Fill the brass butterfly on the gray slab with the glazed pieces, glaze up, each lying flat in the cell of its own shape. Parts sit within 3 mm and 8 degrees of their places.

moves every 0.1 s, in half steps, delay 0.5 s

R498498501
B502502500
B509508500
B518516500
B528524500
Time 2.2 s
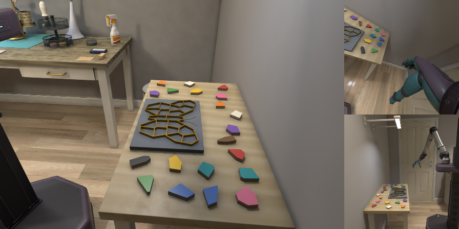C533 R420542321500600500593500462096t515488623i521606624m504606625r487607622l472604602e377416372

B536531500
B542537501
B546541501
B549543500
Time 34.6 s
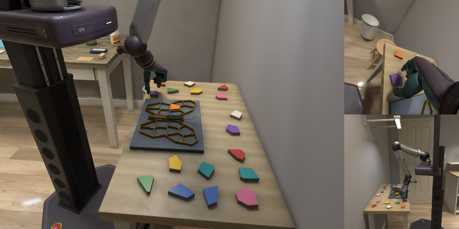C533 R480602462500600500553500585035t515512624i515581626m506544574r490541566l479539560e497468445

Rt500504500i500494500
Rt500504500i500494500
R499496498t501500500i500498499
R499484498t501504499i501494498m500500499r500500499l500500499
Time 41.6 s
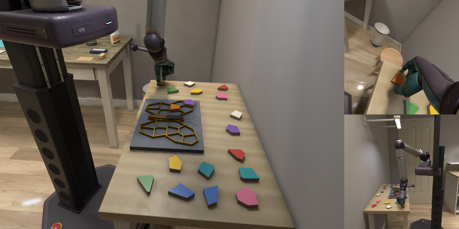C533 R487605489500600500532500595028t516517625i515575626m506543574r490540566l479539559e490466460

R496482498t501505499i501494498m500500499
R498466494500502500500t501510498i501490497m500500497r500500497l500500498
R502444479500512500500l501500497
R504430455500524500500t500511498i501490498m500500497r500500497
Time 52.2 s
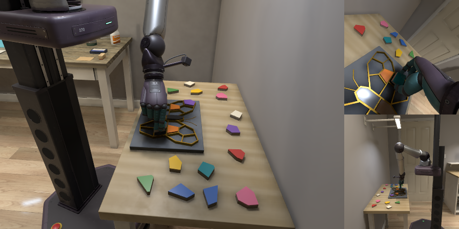C533 R490597389500600500509500400022t515520625i515570625m507544563r490542556l478542551e490472463

hold
hold
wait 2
R499502498
R500504497
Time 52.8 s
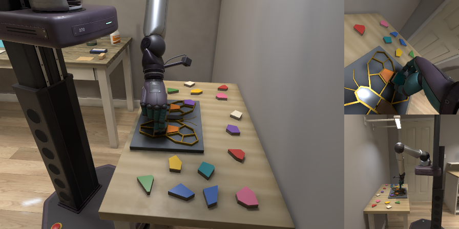C533 R490597389500600500509500400022t515520625i515570625m507544563r490542556l478542551e490472463

R502508496
R499510496
R498510497
R497510500
R497510500
R497510500
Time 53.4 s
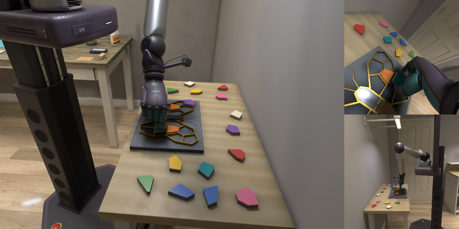C533 R491598388500600500509500400022t515520625i515570625m507544563r490542556l478542551e491473462

R499508498
hold
hold
hold
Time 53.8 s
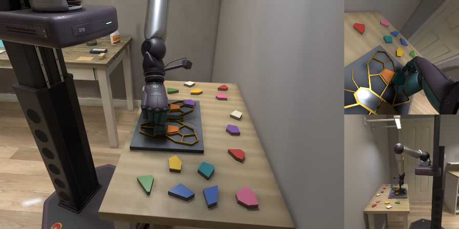C533 R491600388500600500509500400022t515520625i515570625m507544563r490542556l478542551e492474462

Rt500507499i501494499
Rt500502500i500498500
R497496500t500499500i500501500
R497494500t500497500i500503500
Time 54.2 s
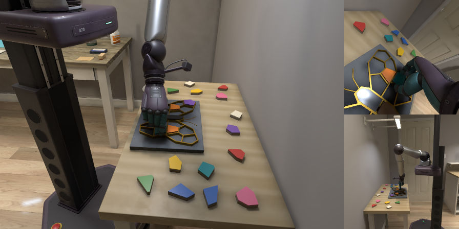C533 R491601388500600500509500400022t515520625i515569625m507544563r490542556l478542551e492476462

R497486500t500495500i500507500m500500501
R500478500500496500500t500489500i500513500m500499505r500498503l500499501
R516466501500484500500t500493500i500511500m500498507r500498506l500498505
R535458504500468500500m499499508r500498505l500499504
R569464509500450500500m499500506l501499506
R598474515500434500500m500501504r500500502
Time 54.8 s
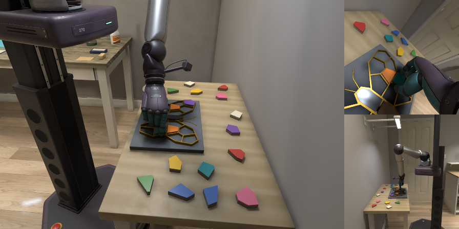C533 R491601388500600500509500400025t515518625i515571625m507544563r490542556l478542551e492475462

R623486519502426499500r500500502l501499504
R633492522500422497500r500500502l500500502
R637496521500422497500m500500501r500500502
R638498523500420497500r500500502
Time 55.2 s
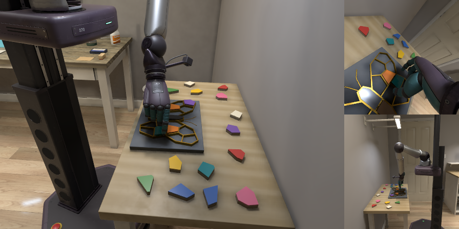C533 R494595389499600500519500402039t515510625i515584625m506543571r490540561l478540555e491468459

R640502522502420499500
R637508521502420499500r500500501
R627520518502422499500e527514391
R611532516500426497500e527530391
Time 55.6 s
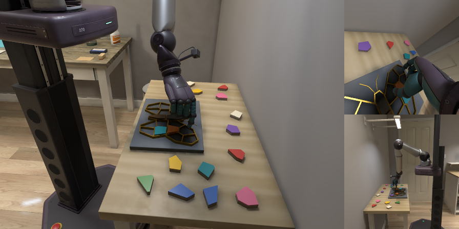C533 R514593392499600500557501418039t515509625i515584625m507543573r490540564l479539559e493462449

R580538511500442497500
R549536506500462497500
R522524503502480499500
hold
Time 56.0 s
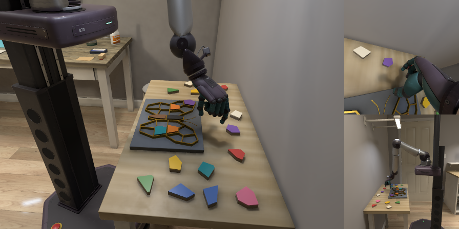C533 R534594396499600500584501446039t515509625i515584625m506543574r490540565l479539559e496461438

hold
hold
hold
R497514500t500504500i500495500
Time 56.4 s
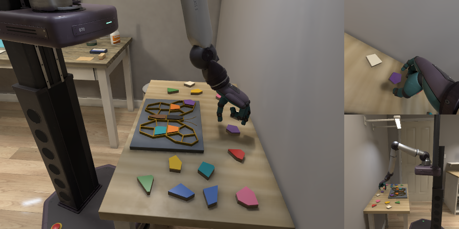C533 R549600398499600499598500479039t515509625i515584625m506543574r490540566l479539559e500465423

R497526500
R497530500i500495500
R497524500t500503500i500495500
Rt500503500i500495500
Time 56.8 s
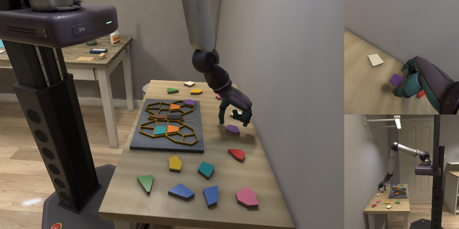C533 R551601398500600500598500482039t515509625i515584625m506543574r490540566l479539559e501467421

Rt500504500i500495500
R499500498t500504500i500495500
Rt500504500i500495500
Rt500505500i500495500
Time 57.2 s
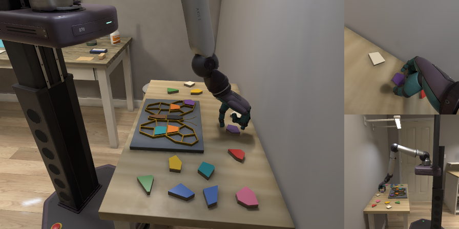C533 R551605398499600500598501482033t515513625i515579625m506543574r490540566l479539559e502470421

R497496500t500505500i500494500
R497482500t500501500i500499500
R496464498500498500500t500504499i501495499m500500499
R489442495500484500500t500508498i501491498m500500497r500500497l500500497
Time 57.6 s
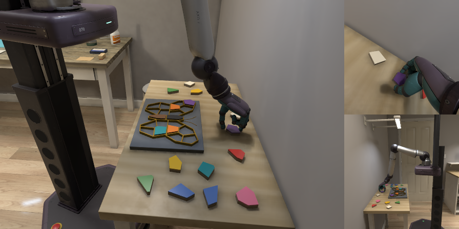C533 R551606398500600500598500482025t515518625i515572626m506543574r490540566l479539559e502472421

R480430490500468500500l501500497
R463436483500448500500t501509498i501491498m500500497r500500497
R451454477502434499500t501510499i501491498m500500497r500500497l501501498e461452380
R442474471502426499500m500500497l500500498e462472377
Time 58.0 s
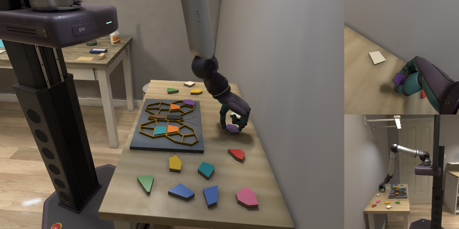C533 R551605398500600500598501482023t515519625i515571626m507543574r490540566l479539559e502471421

R436488470502422499500m500500497r500500497l500500498
R433496470500422500500m500500497r500500497l500500498
R430498469501422502500
R429500468501422502500m500500497r500501498l500501498
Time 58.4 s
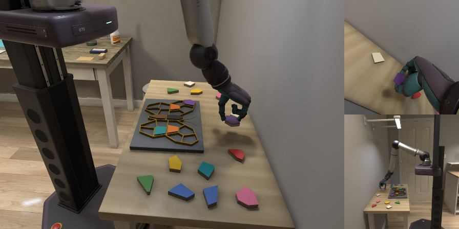C533 R547595397499600499600501501021t515520624i515569625m507543571r490540562l479539556e498461412

R429500468501420502500
R428500469501420502500
R429500468501420502500m500501498r499501499l500501499
R429502468501420502500
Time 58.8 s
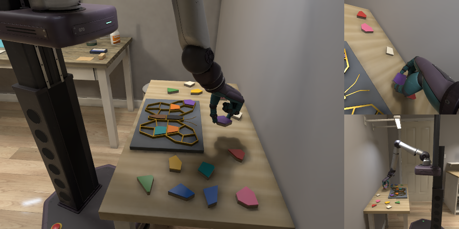C533 R537593391501600499588500548021t515521625i515569625m507543566r491540559l479540553e492458392

R432506468501422502500
R436514470501422502500r500501499
R444520474500428503500
R459522481500442503500
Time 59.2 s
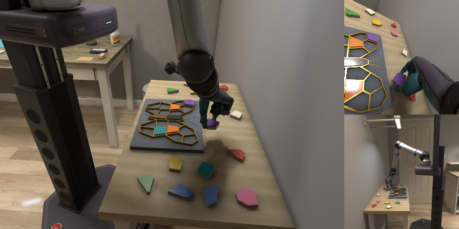C533 R526593386501600499559500581021t515521625i515569625m507544564r490541557l479541552e491460388

R475520489501462502500
R486514495501480502500
hold
hold
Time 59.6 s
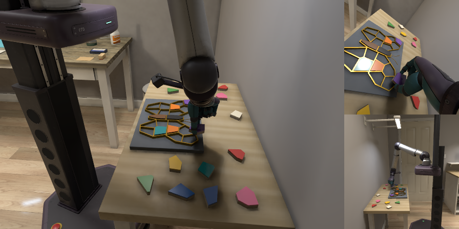C533 R516594382501600500524500597021t515521625i515569625m507544563r490542556l478542551e492463387

hold
hold
hold
hold
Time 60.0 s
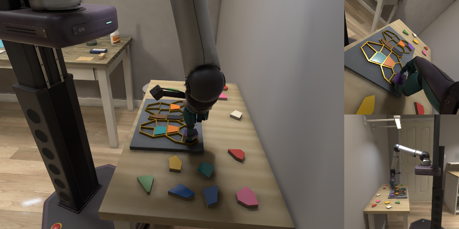C533 R512598380500600500502500600021t515521625i515569625m507544563r490542556l478542551e495468387

R498498501
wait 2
R498500501
R497504500
R497510500499498498500
R497512500
R497514500
R497514500500500500500
R497510500
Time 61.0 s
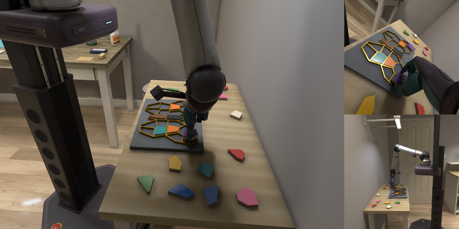C533 R512598380500600500502500600021t515521625i515569625m507544563r490542556l478542551e495469387

hold
hold
hold
Rt501507499i501493499r500501500
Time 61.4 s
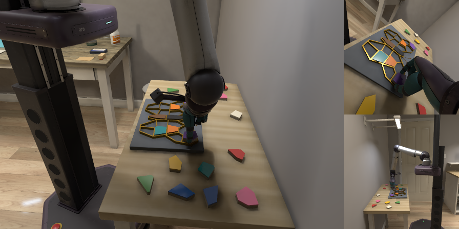C533 R512600380500600500501500600021t515521625i515569625m507544563r490542556l478542551e495471387

Rt500502500i500498500
R497496500t500499500i500501500r500499500
R497494500t500497500i500503500r500499500
R497486500t500495500i500505500
R500478497500502500500t500487499i500515499m500499505r500500503l500499501
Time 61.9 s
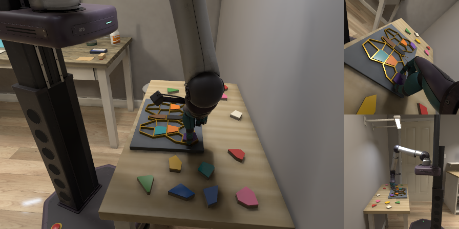C533 R512601380500600500501500600021t515521625i515569625m507544563r490542556l478542551e495472387

R506466481500516500500t500491500i500512500m500499506r500499504l501498505
R515460459500534500500m500500506r500499508
R527468421500554500500m500500506l500499503
R538484393500568500500m500500505l500500502
